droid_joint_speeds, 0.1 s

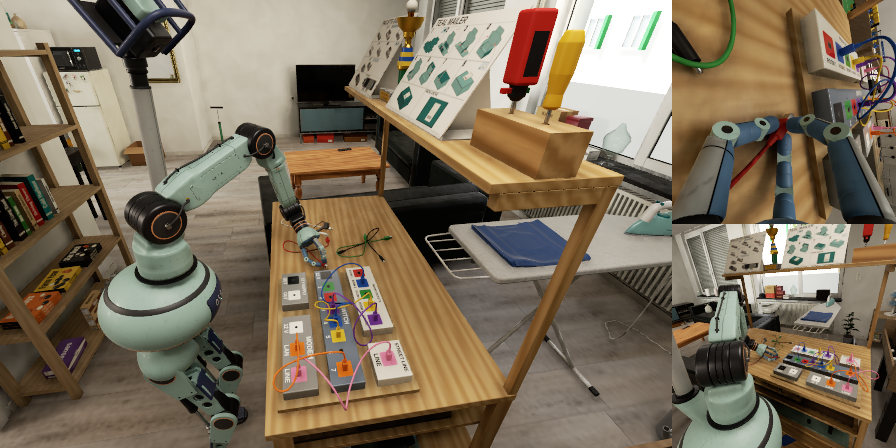R joints -42 59 99 -69 63 -140, 460 160 842, 42 -70 -57, -60 -69 41, 11, tips 0 -15 145, 11 6 144, -12 7 144. Torso joints 316. Base. Camera 350 -820 1580, 14 85 -50, 99 -16 0

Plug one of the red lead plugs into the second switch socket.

[0.01, -0.14, 0.06, 0.03, 0.03, -0.09, 0.91, 0.000, 0.000, 0.000, 0.009, -0.001, 0.010, -0.007, -0.001, 0.009, 0.000, 0.000, 0.000, 0.00]
